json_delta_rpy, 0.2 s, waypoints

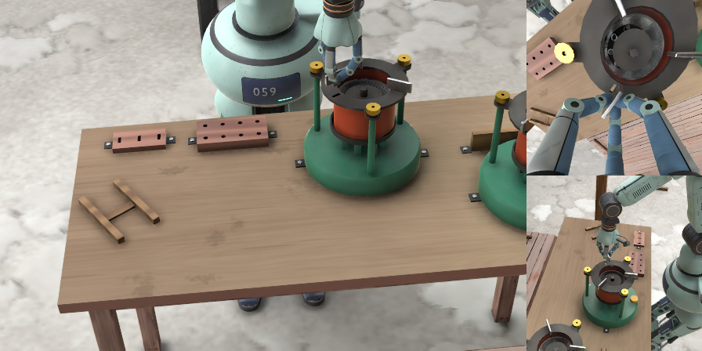R 371 120 265, 0 -1 -100, 87 50 -1, 1, tips 0 -11 146, 5 5 145, -6 5 145. Base. Camera 1838 -93 1289, -75 2 -66, 8 100 -5

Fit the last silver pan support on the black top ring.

{"arm": {"position": {"x": 0.2, "y": -0.9, "z": -18.9}, "rotation": {"roll": 3.4, "pitch": 3.9, "yaw": 0.6}, "grip": 0.10, "thumb": {"thumb_x": 0.0, "thumb_y": 20.5, "thumb_z": -12.5}, "index": {"index_x": -21.8, "index_y": -14.2, "index_z": -17.9}, "middle": {"middle_x": 21.9, "middle_y": -14.1, "middle_z": -17.9}}}
